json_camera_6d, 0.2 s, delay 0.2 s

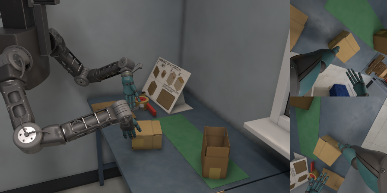R -72 96 1325, -1 -31 95, 11 94 31, 28, tips 56 104 74, 27 143 97, 5 151 105, -18 145 97. L -77 2 1467, 2 50 -87, -10 -86 -50, 28, tips 55 -104 75, 26 -141 100, 4 -153 102, -17 -145 98. Base. Camera 1652, 1 -91 -41
{"right": {"position": [-0.072, 0.096, 1.325], "rotation": [0.994, -0.106, -0.025, 0.108, 0.945, 0.309], "gripper": 0.028, "thumb": [0.056, 0.104, 0.074], "index": [0.027, 0.143, 0.097], "middle": [0.005, 0.151, 0.105], "ring": [-0.018, 0.145, 0.097]}, "left": {"position": [-0.077, 0.002, 1.467], "rotation": [0.995, -0.093, -0.030, -0.095, -0.861, -0.500], "gripper": 0.028, "thumb": [0.055, -0.104, 0.075], "index": [0.026, -0.141, 0.100], "middle": [0.004, -0.153, 0.102], "ring": [-0.017, -0.145, 0.098]}, "base": [0.000, 0.000, 0.000]}

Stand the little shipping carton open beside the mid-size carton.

{"right": {"position": [-0.071, 0.096, 1.325], "rotation": [0.994, -0.107, -0.024, 0.109, 0.945, 0.308], "gripper": 0.029, "thumb": [0.056, 0.104, 0.074], "index": [0.027, 0.143, 0.097], "middle": [0.005, 0.153, 0.102], "ring": [-0.018, 0.145, 0.097]}, "left": {"position": [-0.076, 0.001, 1.467], "rotation": [0.995, -0.093, -0.031, -0.096, -0.860, -0.500], "gripper": 0.028, "thumb": [0.055, -0.104, 0.075], "index": [0.026, -0.144, 0.096], "middle": [0.004, -0.153, 0.102], "ring": [-0.018, -0.145, 0.098]}, "base": [0.085, 0.036, -0.018]}
